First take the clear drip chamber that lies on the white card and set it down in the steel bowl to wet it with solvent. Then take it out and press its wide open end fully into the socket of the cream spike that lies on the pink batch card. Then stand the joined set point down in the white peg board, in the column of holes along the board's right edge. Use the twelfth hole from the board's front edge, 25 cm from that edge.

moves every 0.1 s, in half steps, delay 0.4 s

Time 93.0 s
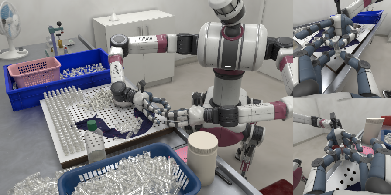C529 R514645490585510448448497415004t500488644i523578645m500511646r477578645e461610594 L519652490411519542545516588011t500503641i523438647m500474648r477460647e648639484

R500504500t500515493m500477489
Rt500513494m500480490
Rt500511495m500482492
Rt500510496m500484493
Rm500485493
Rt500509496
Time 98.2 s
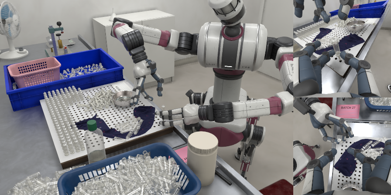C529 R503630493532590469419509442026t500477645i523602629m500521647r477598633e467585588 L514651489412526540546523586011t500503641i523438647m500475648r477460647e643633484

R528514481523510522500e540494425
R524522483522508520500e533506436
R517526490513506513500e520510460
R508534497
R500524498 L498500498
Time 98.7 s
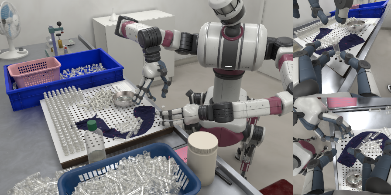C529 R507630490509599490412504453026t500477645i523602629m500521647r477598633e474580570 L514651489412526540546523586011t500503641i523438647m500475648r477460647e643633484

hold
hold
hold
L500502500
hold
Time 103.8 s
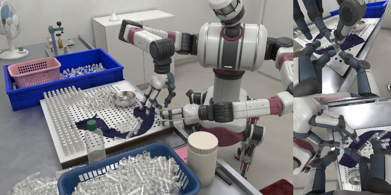C529 R511638488500600500409500457007t500487644i523578645m500511646r477585642e479582561 L514651489412526540546523586006t500502641i523438647m500478647r477460647e643633484

Rt500511495
hold
hold
R479500508500506500500
R456498519502514500500
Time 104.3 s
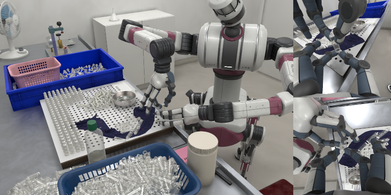C529 R511638488500600500409500457006t500487644i523578645m500511646r477585642e479582561 L514651489412526540546523586001t500502641i523438647m500483647r477460647e643633484

R435496530500522500500e472510541
R427496534500526500500e469514548 L500500500
R422496537500528500500i500499500m500481491e470514552
R421496535500528500500
R421496535500526500500
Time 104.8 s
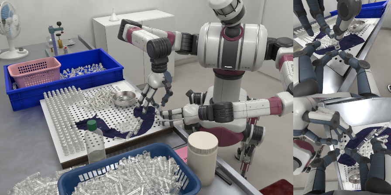C529 R506638490500600500408500462006t500487644i523578645m500511646r477585642e477582563 L514651489412526540546523586001t500502641i523438647m500483647r477460647e643633484

R420494537502526500500
R420494537502528500500
R423498535500528502500
R437498527500522502500e489512529
R452496522500516502500e490516521
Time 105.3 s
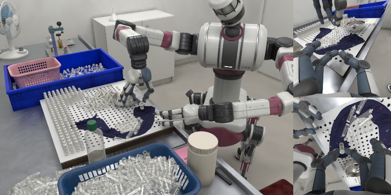C529 R487637499501600500401501485006t500487644i523577645m500511646r477585642e470586576 L514651489412526540546523586001t500502641i523438647m500483647r477460647e643633484

R473498511500510500500e495508509
hold
R500500500
hold
hold
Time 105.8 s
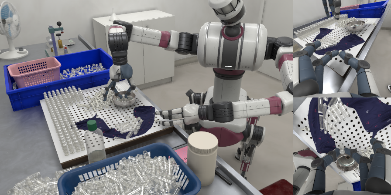C529 R469635507500600500400500506006t500487644i523577645m500511646r477585642e466588585 L514651489412526540546524586001t500502641i523438647m500483647r477460647e643633484

hold
Le500506500
Le498522504
Le497534510
Le495538513
L498498500499496494500e497518506
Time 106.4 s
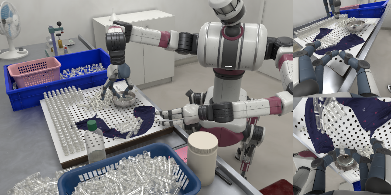C529 R467635507501600500400501508006t500487644i523577645m500511646r477585642e466589586 L514651489412526540546523586001t500502641i523438647m500483647r477460647e643633484

L496500500498492486500
L492496503498486478500
L491494505497482472500
L490494503496480468500
L490496503494480466500
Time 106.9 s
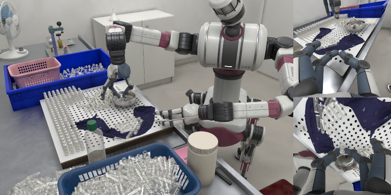C529 R468635507501600500400501508006t500487644i523577645m500511646r477585642e466589586 L514651489412527540546523586001t500502641i523438647m500483647r477460647e642640486

L489498505494480466500
L489498505496478466500e459402513
L487500506496478466500
L487500506496478466500
L485500508496478466500
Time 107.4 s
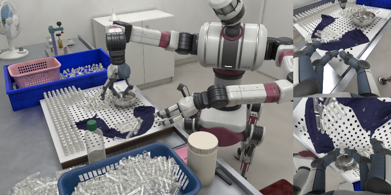C529 R468635507501600500400501508006t500487644i523577645m500511646r477585642e466589586 L512650489417549525537515592001t500502641i523438647m500483647r477460647e639618482

L485500510496478466500
L485500510494478466500
L483500510494480466500e435474546
L485502508497482470500e440492541
L489502507497484476500e450496536
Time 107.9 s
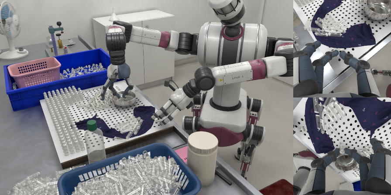C529 R468635507501600500400501508006t500487644i523577645m500511646r477585642e466589586 L509651490432573509522509597001t500502641i523438647m500483647r477460647e627596488

L493500505498490484500e467494528
hold
hold
hold
hold
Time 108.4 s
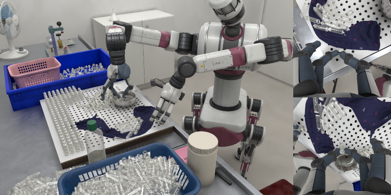C529 R468636507501600500400501508006t500487644i523577645m500511646r477585642e466589586 L506652492453588496508508599001t500502641i523438647m500483647r477460647e612589499

Lt500511504i500505500m500492499r500489500
Lr500486500
Lm500491500r500483499
Li500501500m500494500r500485498
Lr500487498
